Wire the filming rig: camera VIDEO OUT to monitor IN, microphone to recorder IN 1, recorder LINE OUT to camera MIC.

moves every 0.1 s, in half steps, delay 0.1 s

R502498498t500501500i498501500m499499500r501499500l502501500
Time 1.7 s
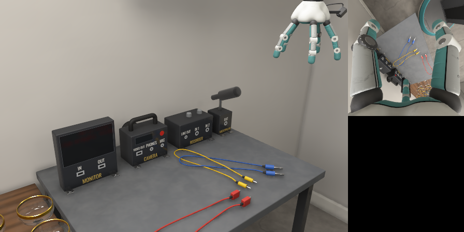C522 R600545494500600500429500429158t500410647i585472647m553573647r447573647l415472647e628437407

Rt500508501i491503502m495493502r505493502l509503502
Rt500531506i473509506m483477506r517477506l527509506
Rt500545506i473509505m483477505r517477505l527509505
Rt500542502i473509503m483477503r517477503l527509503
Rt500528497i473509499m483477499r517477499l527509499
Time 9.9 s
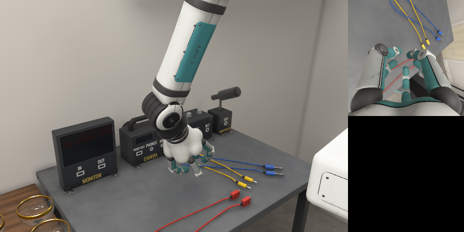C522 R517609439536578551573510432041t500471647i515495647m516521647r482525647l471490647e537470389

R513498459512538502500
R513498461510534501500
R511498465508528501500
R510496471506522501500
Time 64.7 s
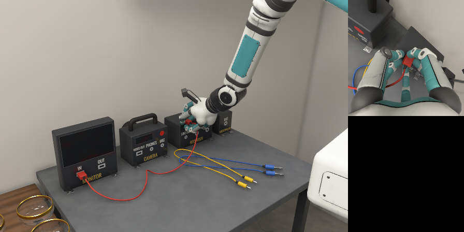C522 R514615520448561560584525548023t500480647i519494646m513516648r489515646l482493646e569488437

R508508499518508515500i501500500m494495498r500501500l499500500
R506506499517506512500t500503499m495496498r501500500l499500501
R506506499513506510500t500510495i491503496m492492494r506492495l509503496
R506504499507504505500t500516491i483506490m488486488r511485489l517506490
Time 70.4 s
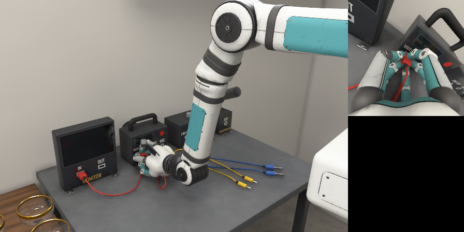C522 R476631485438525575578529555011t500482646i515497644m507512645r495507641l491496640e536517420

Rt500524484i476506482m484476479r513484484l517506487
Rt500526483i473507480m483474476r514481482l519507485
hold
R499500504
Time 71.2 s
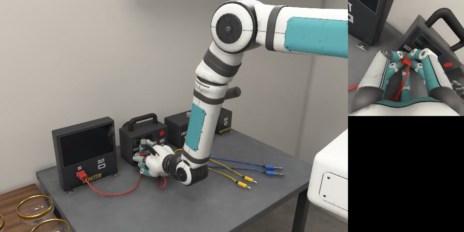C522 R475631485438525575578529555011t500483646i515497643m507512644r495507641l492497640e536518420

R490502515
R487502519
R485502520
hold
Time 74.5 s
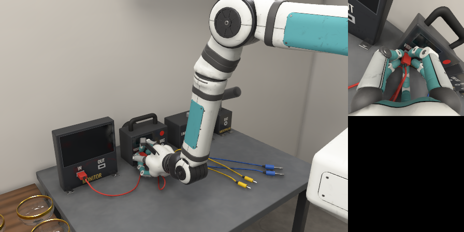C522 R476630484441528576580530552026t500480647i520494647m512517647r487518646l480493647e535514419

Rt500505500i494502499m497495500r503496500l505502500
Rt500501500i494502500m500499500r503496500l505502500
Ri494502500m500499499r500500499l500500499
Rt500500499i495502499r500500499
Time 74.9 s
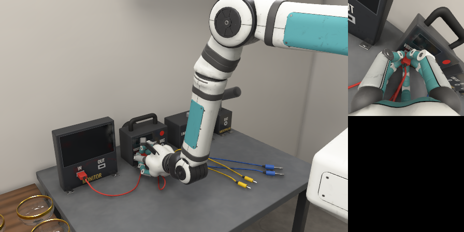C522 R476630484441528576580530552020t500483647i513496647m511515648r490514647l484495648e535514419

Rt500506497i493502496m494492496r505494497l508502496
Rt500516492i482506487m486482488r513482489l522507488
Rt500520488i475508481m483476482r517477482l528509482
Ri475508481r516480483l525507483
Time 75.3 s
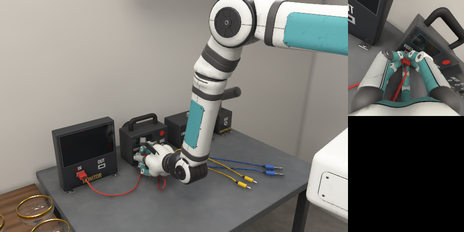C522 R476630484441528576580530552015t500484646i511496647m510514647r491511646l487497646e535514419

Rt500521487i472509478m482475479r517480482l526506482
Rt500523485i469510474m480472475r518478479l529506479
Rt500525482i467511470m479470471r520476475l531507475
Rr520476476
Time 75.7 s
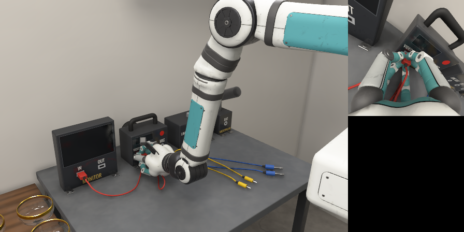C522 R476630484441527576580530552014t500485646i511497646m510514647r492510645l488498645e535514419

R499500504t500525483m479470472l531506476
R497502508i467510471r520477476
R494502511
R490502517
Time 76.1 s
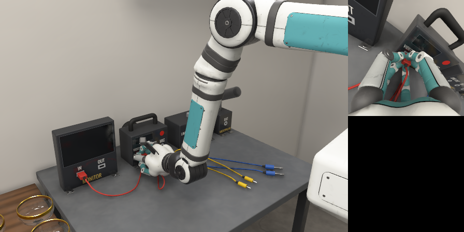C522 R476630484441527576580530552014t500485646i511497646m509514647r492510645l488498645e535515419

R487502519
R487502520r520475475l532508474
R487502520
hold
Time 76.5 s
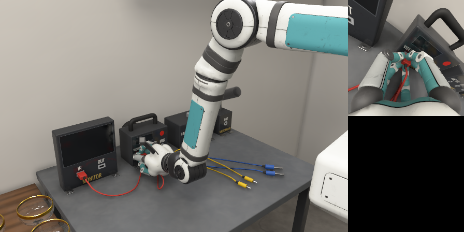C522 R475630485441527576580530552013t500485646i510497646m509514646r491509645l488498645e535516419

R492502515
hold
hold
R499502506
R506502499
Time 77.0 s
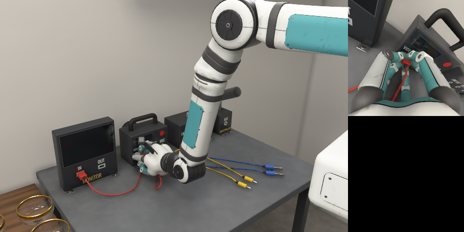C522 R475630485441527576580530552013t500485646i510497646m509514646r491509645l488498645e535516419

R506502497
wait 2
Rt500513492i482506488m488484488r511486489l518505489
Rt500500499i499500500m500499500r500499500l501500500
Rt500499500i501500500m500501500r500501500l499500500
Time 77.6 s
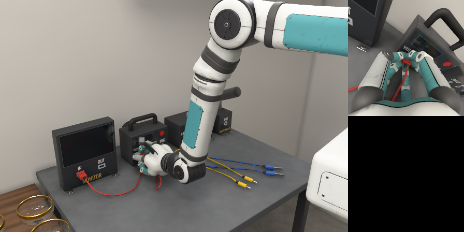C522 R475630485441527576580530552015t500484646i512496646m510514647r491510646l487497646e535515419

hold
Rt500500499m499500499r500500499l500500499
Rt500500499i500500499m500500499r500500499l500500499
Rt500496499i503499499m502503499r497503499l495498499
Rt500491500i511496499m505507499r495508500l490496500
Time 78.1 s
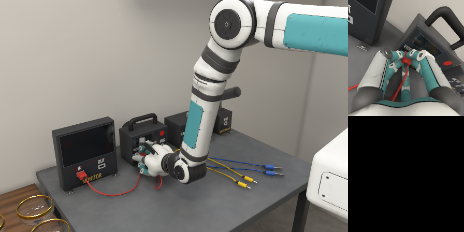C522 R476630485441528576580530552020t500481646i515495647m511516646r490512645l485497645e535515419

Rt500488500i516495499m507509500r493511501l488495501
Rt500492501i512496501m505506501
Ri506498501r497506501
Rl497498501
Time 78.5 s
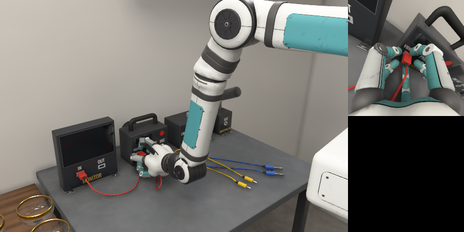C522 R476630485441528576580530552042t500470647i528491646m517524647r484522646l474492646e535515419

hold
hold
R507494493496500497500t500501500r499502501
R517490480491500493500
R524470473485500488500r499501501
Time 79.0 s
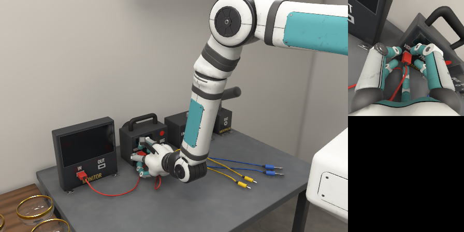C522 R477630483441532575581530551042t500471647i528491647m517524647r483524647l473491647e535512419

R528444471478502483500
R538434475476512485500
R551446481479526491500
R562466486484538496500
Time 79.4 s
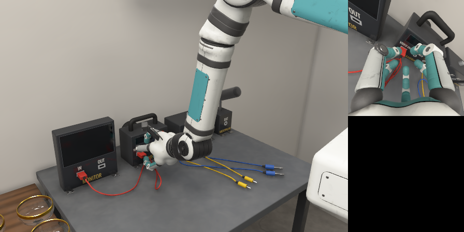C522 R485619477452548573588529539043t500471647i528491647m517524647r482524647l472491647e538491414

R566482493490546501500
R567492499492552503500
R566496503494552503500
R566496505496552503500
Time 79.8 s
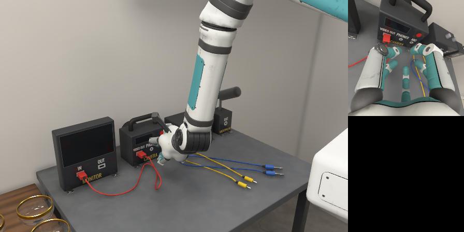C522 R500617477478553582595532504043t500471647i528491647m517524647r482524647l472491647e537486409

R566496507496552501500
R563496510494552503500
R561498512494552503500
R561498512494552503500
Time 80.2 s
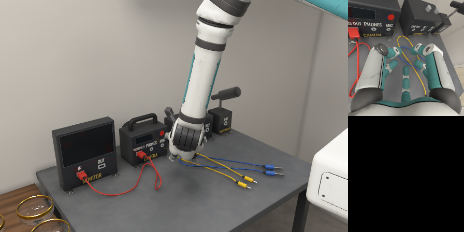C522 R514617479508557582589533468043t500471647i528491647m517524647r482524647l472491647e537485408

R559498510494552503500
R557498510496552503500
R557498512496552501500
R557498512494550503500
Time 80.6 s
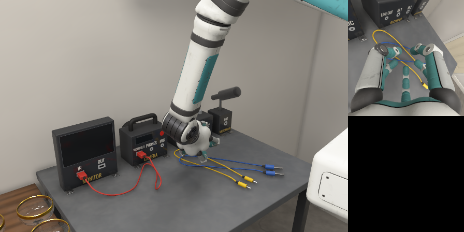C522 R526617481536560571569533436043t500471647i528491647m517524647r482524647l472491647e538486411

R557498512494550503500
R559498512494550503500
R561500512494550503500
R561498512494550503500
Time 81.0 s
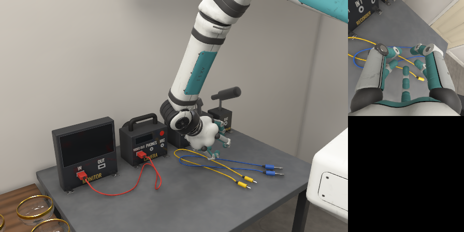C522 R539617483557565550541531414043t500471647i528491647m517524647r482524647l472491647e542488417

R561498512494550503500
R561500514494550503500
R563504512494548503500
R563508512496546503500
